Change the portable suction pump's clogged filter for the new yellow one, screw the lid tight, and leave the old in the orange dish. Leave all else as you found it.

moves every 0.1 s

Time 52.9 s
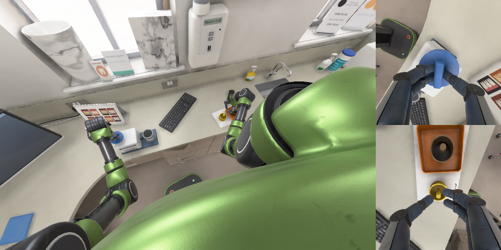C562 R578705394501600500556500417018t500482646i512517647m488517647e555650299 L379690331504600497424505565011t500514645i512487646m488487646e431651247 E473562

R487506493500497501500
R494506496
hold
R499502498
hold
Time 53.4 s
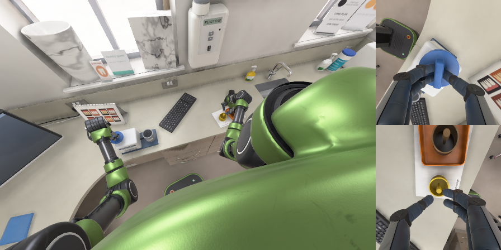C562 R574707392500600500558500419018t500482646i512517647m488517647e553651297 L379690331503600497424505565011t500514645i512487646m488487646e430651247 E473562

hold
hold
R498508499
R497518499
R497525499
R498526499
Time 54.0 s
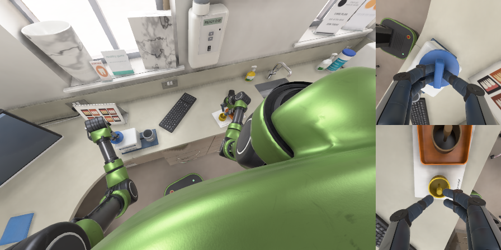C562 R573711392500600500558500419018t500482646i512517647m488517647e553651297 L379690331504600497424505565011t500514645i512487646m488487646e430651247 E473562

R499522498
R499516498
R500510498
R500506499
R500503499
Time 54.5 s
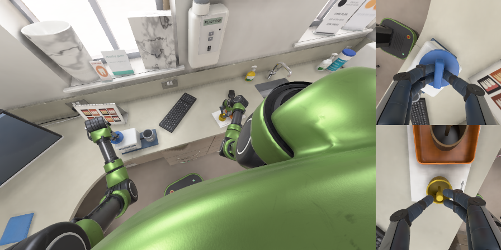C562 R573718392500600500558500419018t500482646i512517647m488517647e553651298 L379690331504600497424505565011t500514645i512487646m488487646e430651247 E473562

hold
hold
hold
Rt500504500i500496500m500496500
Rt500505500i500495500m500495500
Rt500505500i500495500m500495500
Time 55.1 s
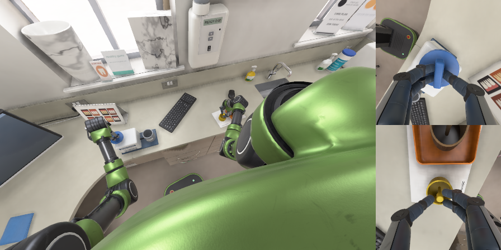C562 R573718392500600500558500419012t500485646i512515647m488514647e553651298 L379690331504600497424505565011t500514645i512487646m488487646e430651247 E473562

Rt500505500i500495500m500495500
Rt500505500i500495500m500495500
Rt500505500i500495500m500495500
Rt500502499i500499499m500499499
Rt500505497i500497498m500497498
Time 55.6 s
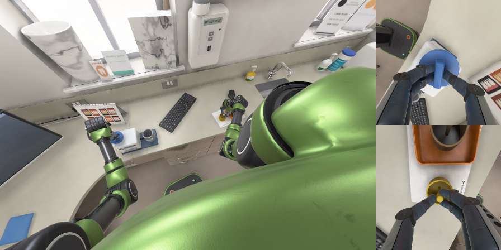C562 R573718392500600500558500419004t500489646i512511647m488510647e553651298 L379690331504600497424505565011t500514645i512487646m488487646e430651247 E473562

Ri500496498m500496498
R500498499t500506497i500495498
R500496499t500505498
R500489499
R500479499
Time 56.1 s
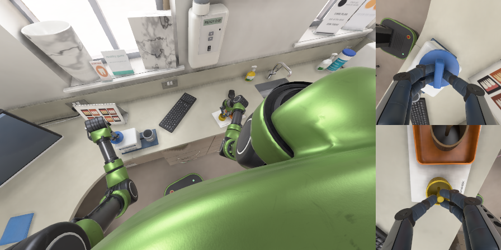C562 R573717392500600500558500419003t500490645i512511647m488510647e553651298 L379690331504600497424505565011t500514645i512487646m488487646e430651247 E473562

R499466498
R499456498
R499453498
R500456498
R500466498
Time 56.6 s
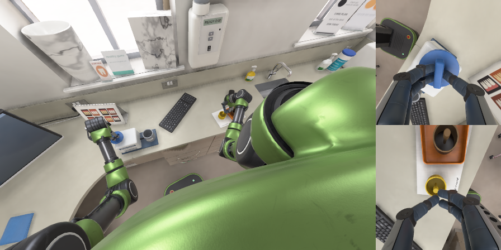C562 R573703392500600500558500419000t500494643i512507645m488507646e553651297 L379690331504600497424505565011t500514645i512487646m488487646e431651247 E473562

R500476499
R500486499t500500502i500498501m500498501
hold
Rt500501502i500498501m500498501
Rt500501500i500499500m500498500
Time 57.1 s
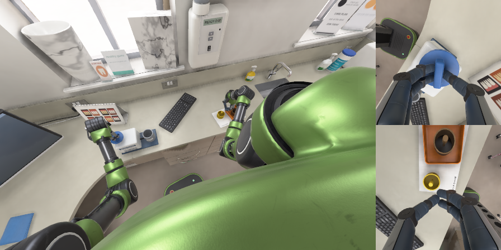C562 R573697392500600500558500419000t500494646i512505646m488505647e553651297 L379690331504600497424505565011t500514645i512487646m488487646e430651247 E473562

Rt500504498i500497499m500496498
R497504503500499500500t500502498i500499499m500498498
R494512509500498500500t500495500i500505500m500505500
R492518514t500488501i500511501m500511501
R492521515500498500500t500488501i500511501m500512501
R493519511
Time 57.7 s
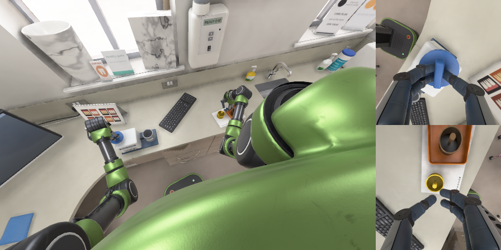C562 R571701396500600500560500420010t500486645i512513647m488513647e553650300 L379690331504600497424505565011t500514645i512487646m488487646e430651247 E473562

R496514506501498499500i500504500
R498508502
R499504500
R499502499
hold
